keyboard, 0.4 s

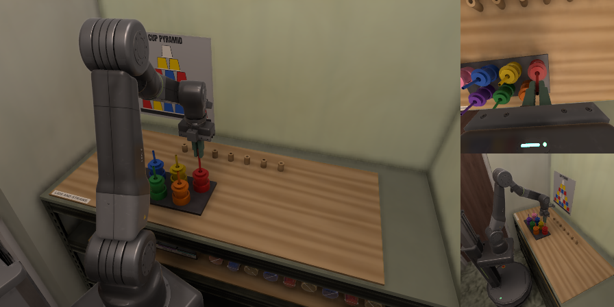R -113 648 868, 0 100 0, 95 0 -31, 7. Base. Camera 826, 0 60 80, 100 1 0

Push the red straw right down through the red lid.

> a1 f42 w1
